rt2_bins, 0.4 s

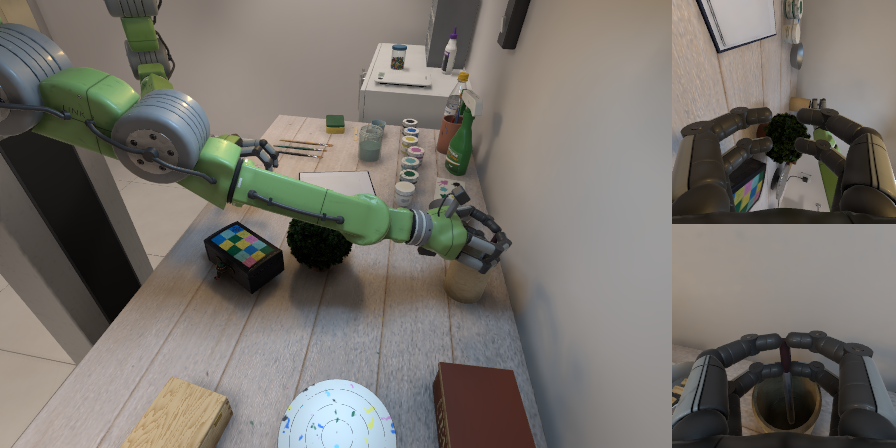R 827 -9 125, 92 28 -26, 29 -96 -3, 3, tips 18 -9 129, 18 10 129, -18 13 131, -18 -8 129. L 372 119 120, 93 0 -36, 36 1 93, 24, tips 19 20 131, 18 -20 131, -18 -20 130, -18 20 130. Camera 619 -521 533, -13 77 -63, 98 18 2

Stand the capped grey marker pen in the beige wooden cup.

0 128 128 128 128 128 128 240 128 121 131 127 138 133 127 139 133 127 119 132 128 128 128 128 128 128 207 128 128 128 128 128 128 128 128 128 128 128 128
